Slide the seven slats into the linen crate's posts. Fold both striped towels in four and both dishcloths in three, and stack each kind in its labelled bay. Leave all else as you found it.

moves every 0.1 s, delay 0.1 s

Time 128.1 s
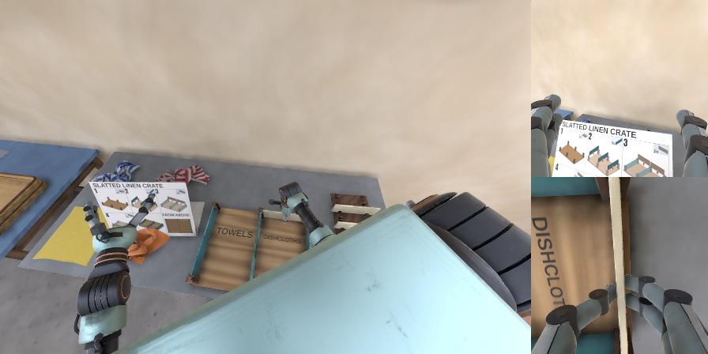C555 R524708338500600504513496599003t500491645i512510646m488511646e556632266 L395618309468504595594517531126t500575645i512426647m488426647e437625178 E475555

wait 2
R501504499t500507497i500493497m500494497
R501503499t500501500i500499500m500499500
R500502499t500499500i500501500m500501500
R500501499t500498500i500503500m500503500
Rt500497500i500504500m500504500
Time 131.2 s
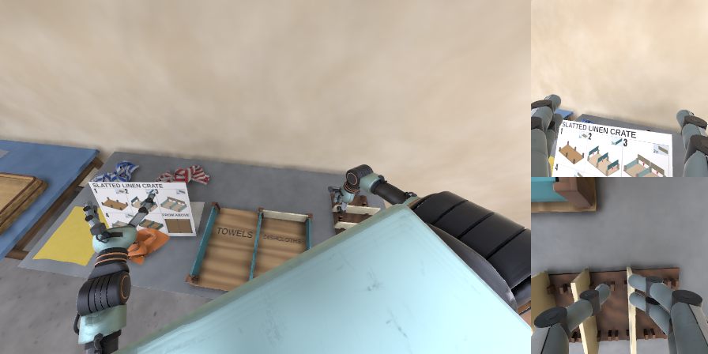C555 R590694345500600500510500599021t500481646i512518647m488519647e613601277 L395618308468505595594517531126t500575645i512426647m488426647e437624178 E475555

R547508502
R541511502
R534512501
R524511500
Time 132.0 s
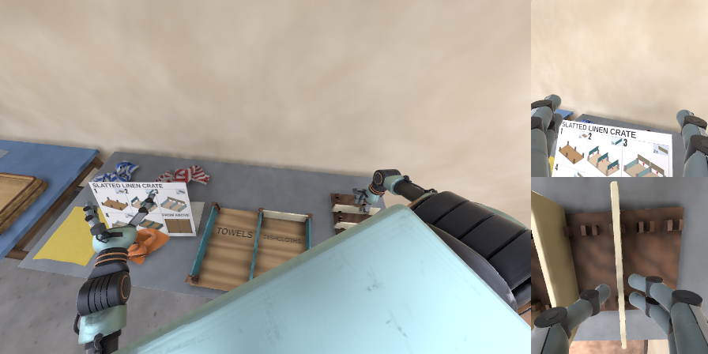C555 R618700347500600500510500599021t500481646i512518647m488519647e614598281 L395618308468505594594517531126t500575645i512426647m488426647e437624178 E475555

hold
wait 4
R498505500
R497510501
R497513501
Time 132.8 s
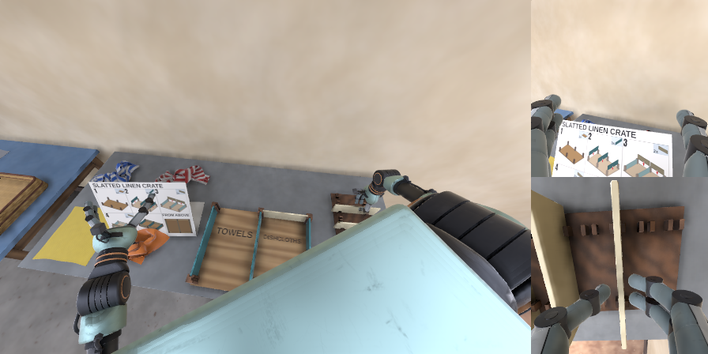C555 R617701347500600500510500599021t500481646i512518647m488519647e614599281 L395618309468505594594517531126t500575645i512426647m488426647e437625178 E475555

R499513500
R500513500
R500512500
R500507499
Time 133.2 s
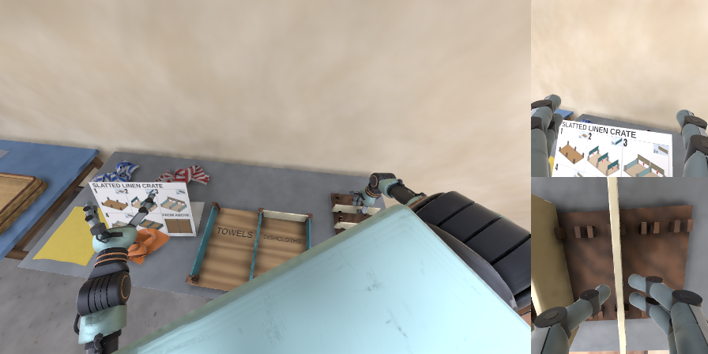C555 R617707347500600500510500599021t500481646i512518647m488519647e609604282 L395618308468505594594517531126t500575645i512426647m488426647e437624178 E475555

hold
hold
hold
Rt500506500i500495500m500494500
hold
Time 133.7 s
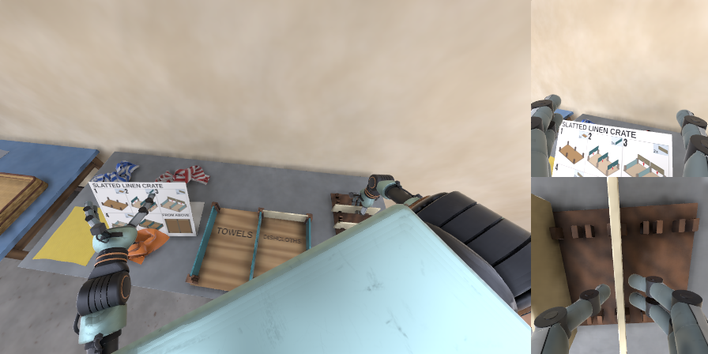C555 R617709347500600500510500599021t500481646i512518647m488519647e607605282 L395618308468505594594517531126t500575645i512426647m488426647e437625178 E475555

Rt500506500i500495500m500494500
Rt500506500i500495500m500494500
Rt500506500i500495500m500494500
Rt500506500i500495500m500494500
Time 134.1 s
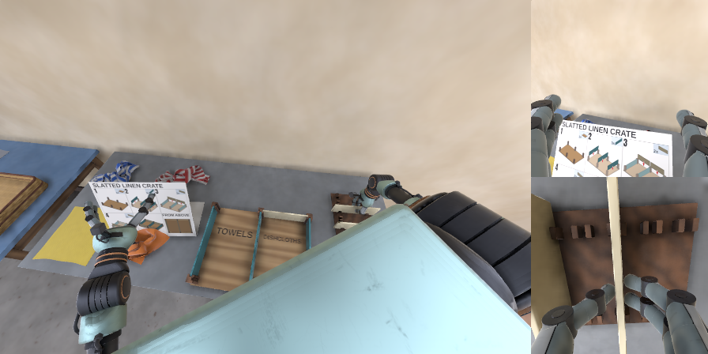C555 R617709347500600500510500599008t500488646i512513647m488512647e607605282 L395618308468505594594517531126t500575645i512426647m488426647e437624178 E475555

Rt500503499i500499500m500497499
Rt500513493i500491496m500489495
Rt500524486i500482491m500481490
Rt500530480i500477487m500475486
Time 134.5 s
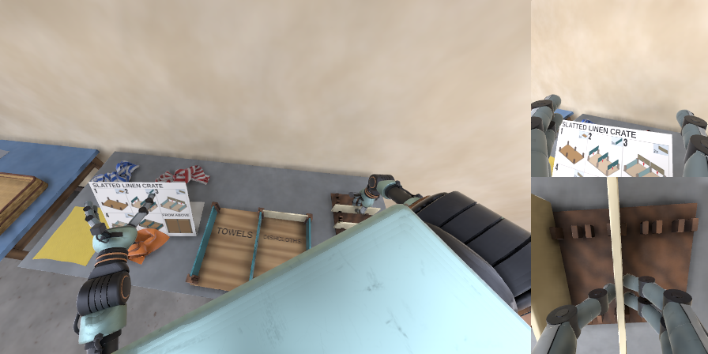C555 R617709347500600500510500599004t500490646i512511647m488511648e608605282 L395618309468505594594517531126t500575645i512426647m488426647e437625178 E475555

Rt500529481
Ri500477488
Rm500475487
hold
hold
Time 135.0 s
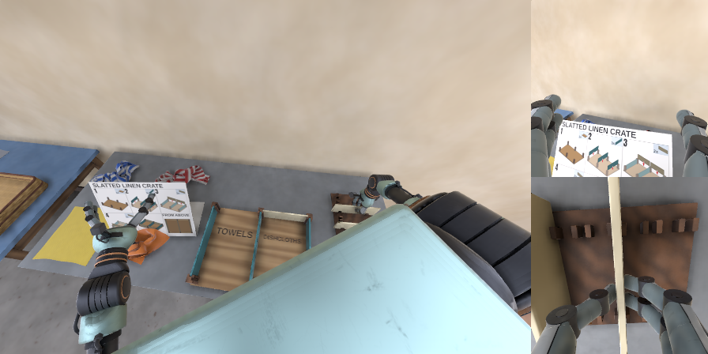C555 R617709347500600500510500599002t500491645i512510646m488510647e607605282 L395618308468505594594517531126t500575645i512426647m488426647e437624178 E475555

R499494500
R500488500
R501480499500499500500
R500474499
R499466499
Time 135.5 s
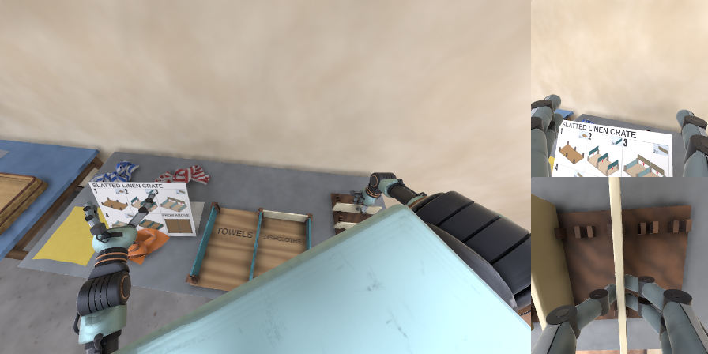C555 R617705347500600500510500600002t500491645i512510646m488510647e611602281 L395618308468505594594517531126t500575645i512426647m488426647e437624178 E475555

R498461499
R494461498
R490465497
R485478496500501501500
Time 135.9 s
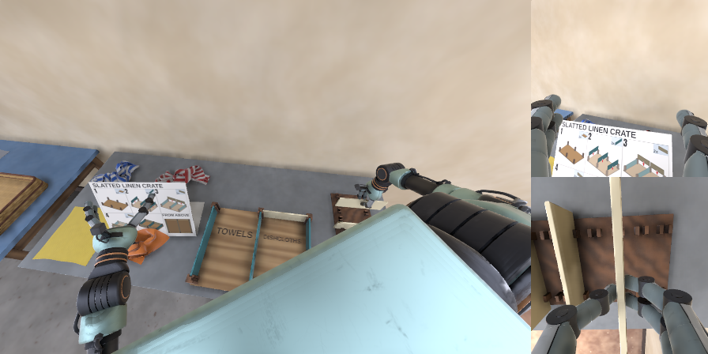C555 R616690347500600500509500600002t500491645i512510646m488510647e622585282 L395618309468504594594517531126t500575645i512426647m488426647e437625178 E475555

R481492496500503501500
R476498497500503500500
R472499498500503500500
R467499498500503500500
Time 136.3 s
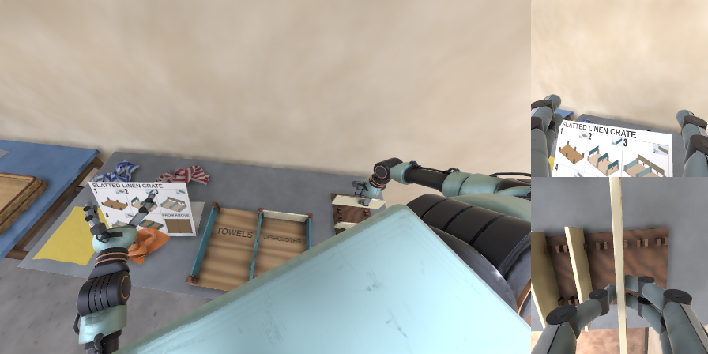C555 R608684345500600500512500599002t500491645i512510646m488510647e625577285 L395618308468505594594517531126t500575645i512426647m488426647e437625178 E475555

R462499498500503500500
R455499498501503500500
R453499498501502500500
R454499498501502500500
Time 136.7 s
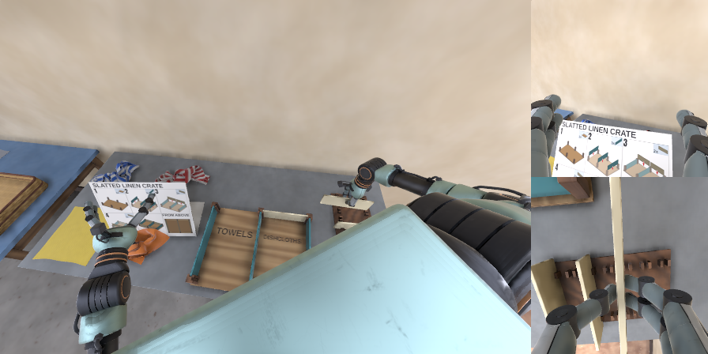C555 R592684345500600501517499599002t500491645i512510646m488510647e621587281 L395618308468505594594517531126t500575645i512426647m488426647e437624178 E475555

R458499499500502500500
R469500499500502500500
R478500499
R489500499
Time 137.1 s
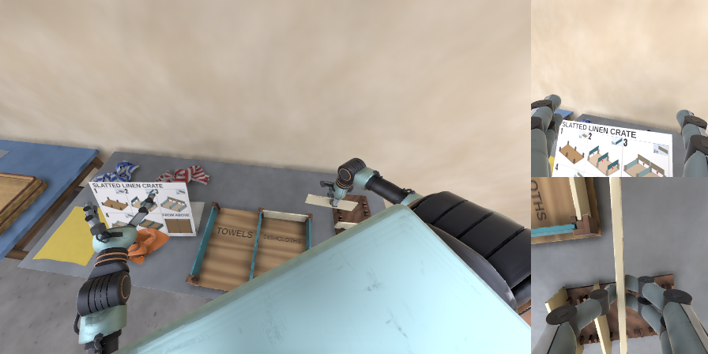C555 R576684345500600501519499598002t500491645i512510646m488510647e612602277 L395618308468505594594517531126t500575645i512426647m488426647e437625178 E475555

hold
R500499500
hold
B500501501
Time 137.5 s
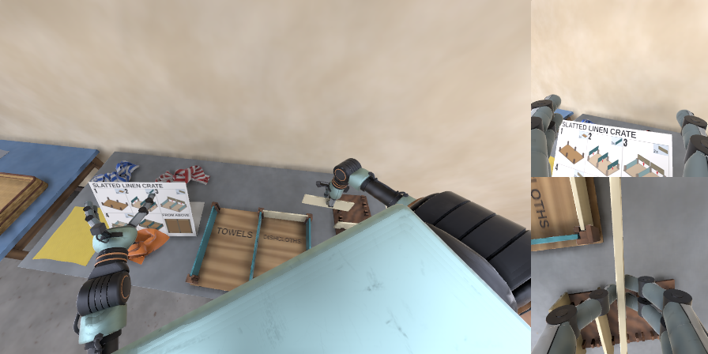C555 R572684345500600501520499598002t500491645i512510646m488510647e610605277 L395618308468505594594517531126t500575645i512426647m488426647e437625178 E475555

B500509506
B500524515
Rt500528483m500474486 B500540525
B500550531
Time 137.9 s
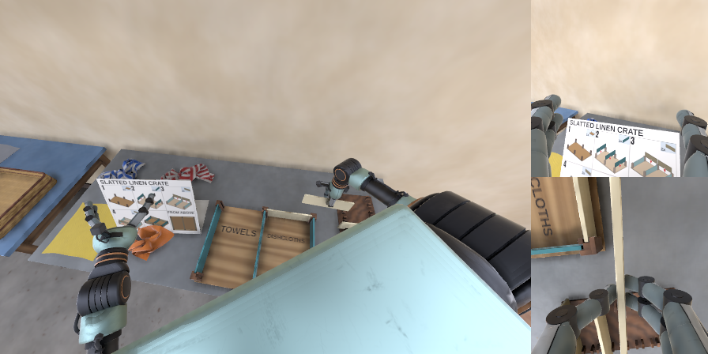C555 R571685344499600501520499598002t500491645i512510646m488510647e609605275 L394617308467505594593517531126t500575645i512426647m488426647e436624178 E475555

B500553534
B500550532
B500538525
B500523515
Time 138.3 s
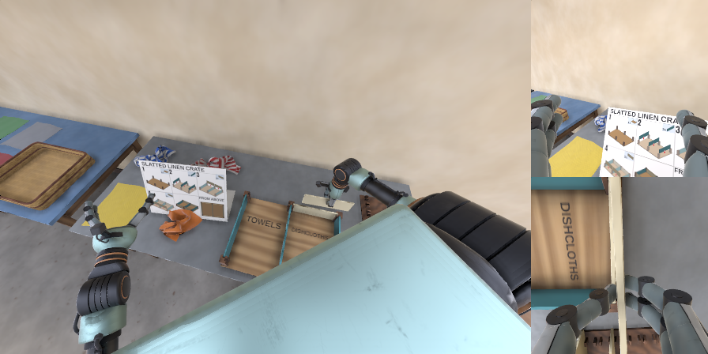C555 R574683345501600502520498598002t500491645i512510646m488510647e615605277 L396619309468505595594516531126t500575645i512426647m488426647e441625180 E475555

hold
hold
hold
hold
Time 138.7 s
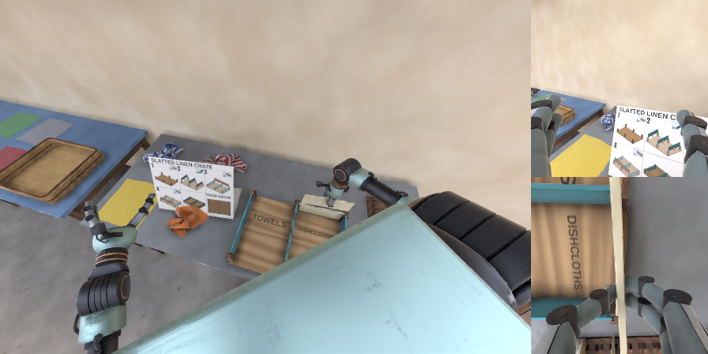C555 R572684345500600501520499598002t500491645i512510646m488510647e609605276 L395618308468505595594517531126t500575645i512426647m488426647e437624178 E475555

hold
hold
hold
hold
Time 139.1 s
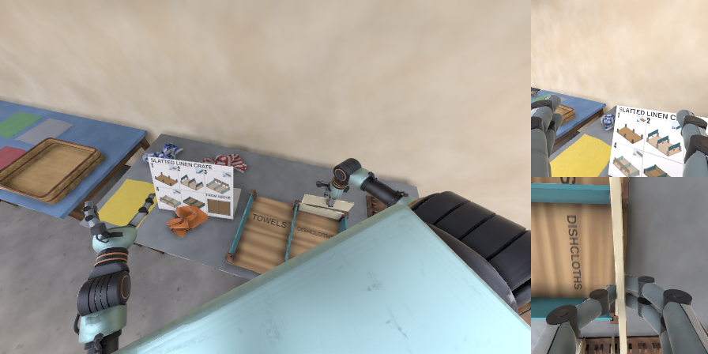C555 R573684345500600501520499598002t500491645i512510646m488510647e610605277 L395618309468505594594516531126t500575645i512426647m488426647e438625178 E475555

hold
hold
R493499501
R486499503500501500500
